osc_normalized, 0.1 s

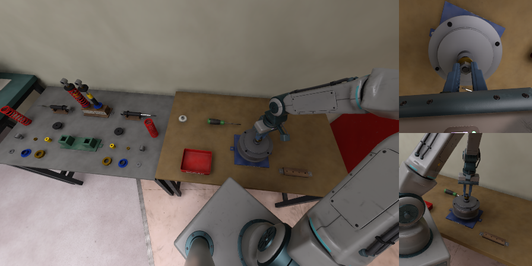R 416 231 160, 0 0 -100, -90 44 1, 18. Base. Head 44 60. Camera -28 197 791, 36 34 -87, 69 -72 0

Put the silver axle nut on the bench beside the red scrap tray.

[0.000, 0.000, 0.000, 0.001, -0.004, 0.324, 1.00, 0.000, 0.000, 0.000, 0.000, 0.000]
